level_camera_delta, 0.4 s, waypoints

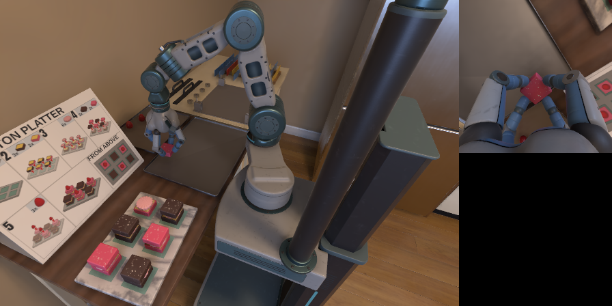R -198 573 682, 0 100 0, -97 0 25, 44, tips 0 -30 157, 32 0 157, 0 33 157, -32 0 157. Base. Camera 645, 3 66 75, 100 -5 0

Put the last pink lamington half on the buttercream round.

R483468350500503500484t500505499i493500498m500493498r507500498 B500500500
